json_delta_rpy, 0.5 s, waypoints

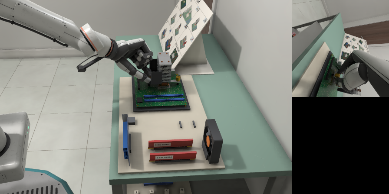R 659 93 66, 64 -28 -72, 44 90 4, 4, tips 18 48 177, 22 83 178, 10 64 89, -14 61 79, -32 60 72. Base. Camera 427 -814 644, 19 79 -58, 97 -24 0

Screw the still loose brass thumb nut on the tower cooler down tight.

{"arm": {"position": {"x": -1.4, "y": 1.3, "z": -0.2}, "rotation": {"roll": 0.3, "pitch": 1.0, "yaw": 4.8}, "grip": 0.10, "thumb": {"thumb_x": 2.3, "thumb_y": -5.7, "thumb_z": -0.7}, "index": {"index_x": -1.0, "index_y": 7.4, "index_z": -0.8}, "middle": {"middle_x": -0.5, "middle_y": -1.5, "middle_z": 8.1}, "ring": {"ring_x": 0.0, "ring_y": -3.4, "ring_z": 6.1}, "little": {"little_x": 0.6, "little_y": -3.0, "little_z": 5.4}}}
